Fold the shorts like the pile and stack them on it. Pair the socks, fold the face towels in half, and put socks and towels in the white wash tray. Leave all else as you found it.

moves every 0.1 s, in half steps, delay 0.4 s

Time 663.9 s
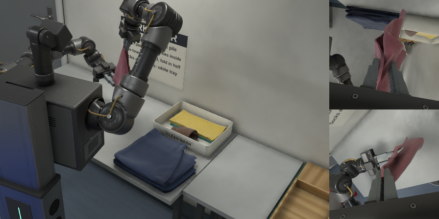C532 R470674655479593531552537423003e511609573 L459722658563526426576500565020e371689660

L481494507
hold
L493498503
hold
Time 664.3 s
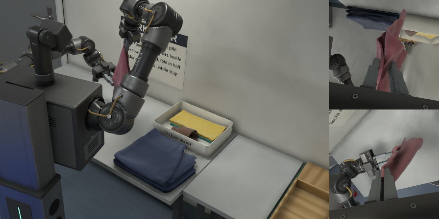C532 R470674655479593531552537423003e511609573 L457721659563526426576500565020e370688661

hold
hold
hold
hold
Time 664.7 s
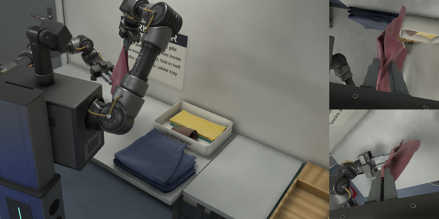C532 R470674655479593531552537423003e511609573 L455721660563526426576500565020e369688661

hold
hold
hold
L498500499
